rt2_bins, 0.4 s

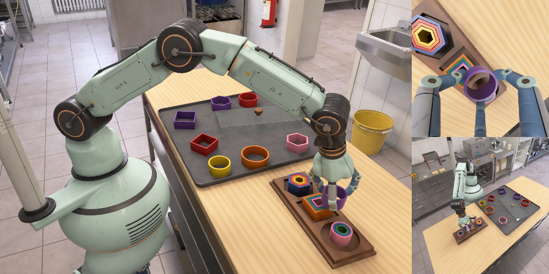R -625 -335 93, -14 -20 -97, -99 11 12, 54, tips 0 -36 146, 30 18 146, -30 18 146. Base. Camera -838 340 705, 58 -59 -56, -72 -70 -1

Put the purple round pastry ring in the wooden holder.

0 90 162 124 127 128 123 184 128 128 128 128 128 128 128 128 128 128 128 128
